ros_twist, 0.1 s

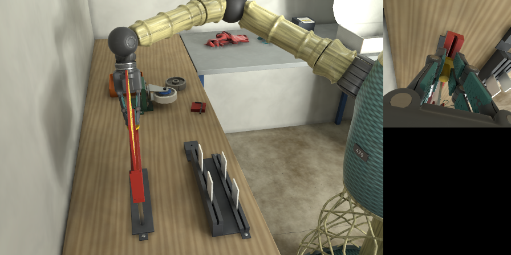R 823 -282 187, 1 27 -96, -100 5 1, 16. Camera 852 671 762, -19 -82 -55, -97 23 -1

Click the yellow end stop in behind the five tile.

twist: {linear: {x: 0.000, y: -0.001, z: -0.030}, angular: {x: 0.00, y: 0.00, z: 0.00}}
gripper: {position: 0.000}
